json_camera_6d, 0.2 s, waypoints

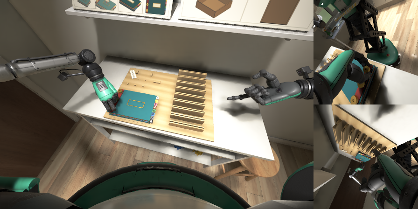R 315 -83 401, -90 -43 -4, -31 58 76, 56, tips 17 21 106, 26 143 97, 6 40 64, -10 38 59, -21 38 54. L -228 7 547, -1 56 83, -59 -67 45, 22, tips 14 -28 124, 24 -63 125, 6 -67 126, -10 -43 56, -22 -42 51. Base. Head 1 52. Camera 527, 0 -55 -83
{"right": {"position": [0.315, -0.083, 0.401], "rotation": [0.309, -0.692, 0.653, -0.308, 0.576, 0.757], "gripper": 0.056, "thumb": [0.017, 0.021, 0.106], "index": [0.026, 0.143, 0.097], "middle": [0.006, 0.040, 0.064], "ring": [-0.010, 0.038, 0.059], "little": [-0.021, 0.038, 0.054]}, "left": {"position": [-0.228, 0.007, 0.547], "rotation": [-0.805, 0.488, -0.337, -0.593, -0.670, 0.446], "gripper": 0.022, "thumb": [0.014, -0.028, 0.124], "index": [0.024, -0.063, 0.125], "middle": [0.006, -0.067, 0.126], "ring": [-0.010, -0.043, 0.056], "little": [-0.022, -0.042, 0.051]}, "base": [0.000, 0.000, 0.000], "head": [0.024, 0.915]}

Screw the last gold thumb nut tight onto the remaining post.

{"right": {"position": [0.315, -0.083, 0.401], "rotation": [0.310, -0.691, 0.653, -0.306, 0.578, 0.757], "gripper": 0.056, "thumb": [0.017, 0.021, 0.106], "index": [0.026, 0.143, 0.097], "middle": [0.005, 0.040, 0.065], "ring": [-0.010, 0.038, 0.060], "little": [-0.020, 0.037, 0.054]}, "left": {"position": [-0.226, 0.007, 0.546], "rotation": [-0.461, 0.732, -0.502, -0.887, -0.384, 0.256], "gripper": 0.026, "thumb": [0.014, -0.027, 0.124], "index": [0.024, -0.065, 0.125], "middle": [0.006, -0.068, 0.126], "ring": [-0.011, -0.042, 0.057], "little": [-0.021, -0.042, 0.051]}, "base": [0.000, 0.000, 0.000], "head": [0.025, 0.914]}
